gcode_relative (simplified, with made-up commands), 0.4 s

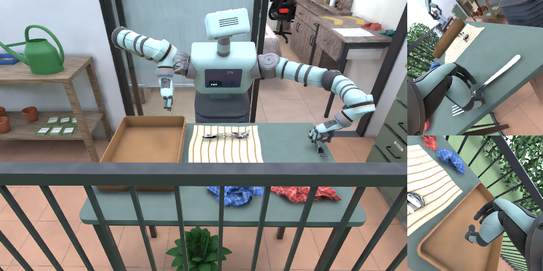R 559 -213 972, -13 0 -99, 99 0 -13, 7, tips 15 25 91, 15 54 92, 6 36 62. L 606 363 837, 0 0 -100, -1 100 0, 9, tips 14 -24 91, 15 -54 92, 6 -36 62. Base. Camera 1416 -46 1468, -81 -4 -59, -3 100 -2

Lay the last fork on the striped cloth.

T1 G91 G1 X0.0 Y0.0 Z0.0 A0.0 B0.0 C0.0 S8.0
T2 G91 G1 X0.0 Y0.3 Z-9.5 A0.0 B0.0 C0.0 S9.0
